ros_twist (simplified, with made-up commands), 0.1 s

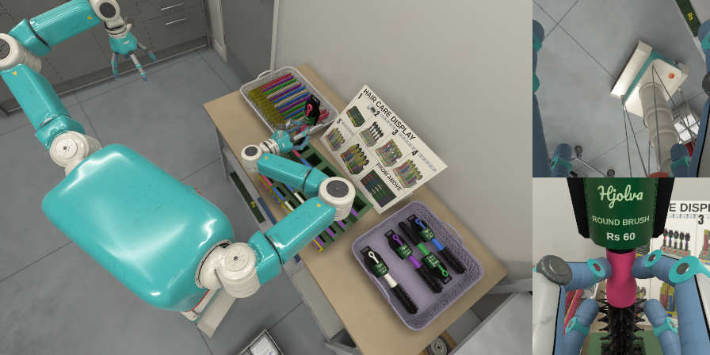R 550 -171 267, 94 -34 0, -24 -66 -72, 39, tips 0 -17 122, 18 0 122, 0 35 123, -35 0 122. L 401 457 317, 1 -1 -100, 96 -30 1, 126, tips 0 73 123, 73 0 123, 0 -73 123, -73 0 123. Base. Camera -6 -357 981, 40 23 -89, 56 -83 4

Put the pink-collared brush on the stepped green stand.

right_twist: {linear: {x: 0.001, y: -0.001, z: -0.023}, angular: {x: 0.00, y: 0.00, z: 0.00}}
right_gripper: {position: 0.024}
right_thumb: {thumb_x: 0.000, thumb_y: 0.000, thumb_z: 0.000}
right_index: {index_x: 0.000, index_y: 0.000, index_z: 0.000}
right_middle: {middle_x: 0.000, middle_y: 0.000, middle_z: 0.000}
right_ring: {ring_x: 0.000, ring_y: 0.000, ring_z: 0.000}
left_twist: {linear: {x: 0.000, y: 0.000, z: 0.000}, angular: {x: 0.00, y: 0.00, z: 0.00}}
left_gripper: {position: 0.126}
left_thumb: {thumb_x: 0.000, thumb_y: 0.000, thumb_z: 0.000}
left_index: {index_x: 0.000, index_y: 0.000, index_z: 0.000}
left_middle: {middle_x: 0.000, middle_y: 0.000, middle_z: 0.000}
left_ring: {ring_x: 0.000, ring_y: 0.000, ring_z: 0.000}
cmd_vel: {linear: {x: 0.000, y: 0.000}, angular: {z: 0.00}}
